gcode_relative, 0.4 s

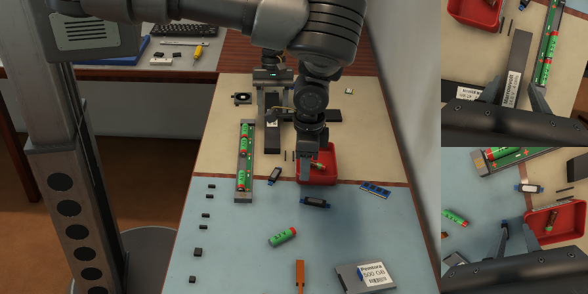R 470 -190 75, 0 0 -100, 25 97 0, 35. L 447 92 60, -6 -30 -95, -98 18 0, 58. Base. Camera 225 -989 779, 5 79 -61, 99 -10 -4

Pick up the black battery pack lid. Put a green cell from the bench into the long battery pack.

T1 G91 G1 X-47.5 Y-81.6 Z-3.7 A0.1 B-0.4 C23.3 S42.9
